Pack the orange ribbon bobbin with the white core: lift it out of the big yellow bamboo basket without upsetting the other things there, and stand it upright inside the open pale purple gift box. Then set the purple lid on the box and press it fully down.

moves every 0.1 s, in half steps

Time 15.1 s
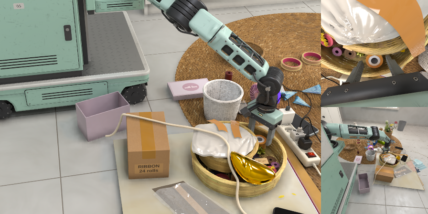C536 R591749551500600500432500574064e525647585

R502532500
R500528500
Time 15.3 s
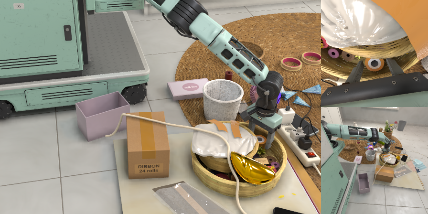C536 R592752551500600500432500574064e526651587

R500514500
hold
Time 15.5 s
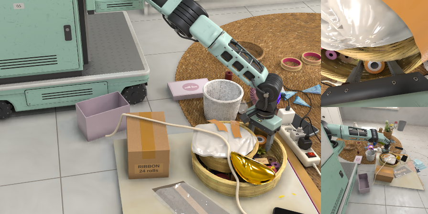C536 R591754551500600500432500574064e527653588

hold
R498496500500500500472
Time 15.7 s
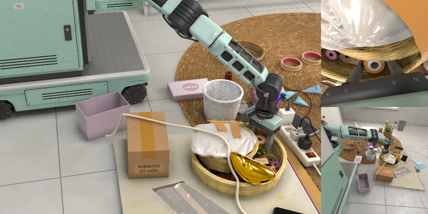C536 R591754551500600500432500574064e527653587

hold
R500498500
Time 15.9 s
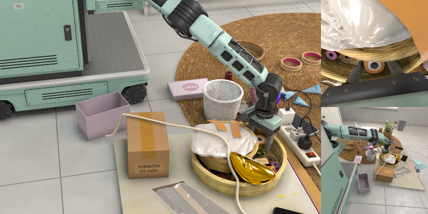C536 R591754551500600500432500574064e526653587

hold
hold
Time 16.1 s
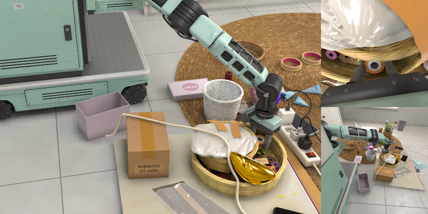C536 R591754551500600500432500574049e527653588

hold
hold
